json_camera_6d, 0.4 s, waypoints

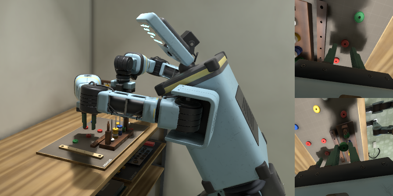R -123 37 1384, -6 96 26, 92 15 -36, 25. L -280 137 1364, -5 96 26, -94 -14 33, 38. Base. Camera 573, 5 -96 -26
{"right": {"position": [-0.123, 0.037, 1.384], "rotation": [0.382, -0.222, 0.897, 0.922, 0.151, -0.355], "gripper": 0.025}, "left": {"position": [-0.280, 0.137, 1.364], "rotation": [-0.350, 0.228, -0.908, -0.935, -0.138, 0.326], "gripper": 0.038}, "base": [0.000, 0.000, 0.000]}

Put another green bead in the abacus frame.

{"right": {"position": [-0.114, 0.040, 1.374], "rotation": [0.350, -0.226, 0.909, 0.935, 0.140, -0.325], "gripper": 0.000}, "left": {"position": [-0.286, 0.155, 1.371], "rotation": [-0.349, 0.229, -0.909, -0.935, -0.146, 0.323], "gripper": 0.038}, "base": [0.000, 0.000, 0.000]}
